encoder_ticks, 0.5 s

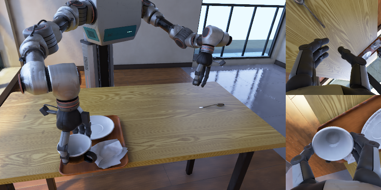R joints 74 56 -70 36 -101 86 36, 617 -640 828, 0 0 -100, -55 84 0, 95, tips 0 -59 145, 23 48 147, 0 54 146, -23 49 147. L joints 64 5 -40 54 -122 91 -48, 691 -10 879, 7 -40 -91, 16 -90 40, 23, tips 0 21 145, 23 -20 147, 0 -20 146, -23 -20 146. Torso joints 625. Base. Camera 1101 -874 1286, -58 66 -47, 74 68 4
2888,2683,1251,2457,902,3032,2455,95,0,-59,145,23,48,147,0,54,146,-23,49,147,2779,2105,1594,2661,655,3082,1501,23,0,21,145,23,-20,147,0,-20,146,-23,-20,146,625,0,0,2048

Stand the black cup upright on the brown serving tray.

2870,2668,1252,2426,906,3008,2438,80,0,-39,146,23,37,147,0,38,146,-23,37,147,2779,2105,1594,2661,655,3082,1501,24,0,22,145,23,-20,147,0,-20,146,-23,-21,146,625,0,0,2048
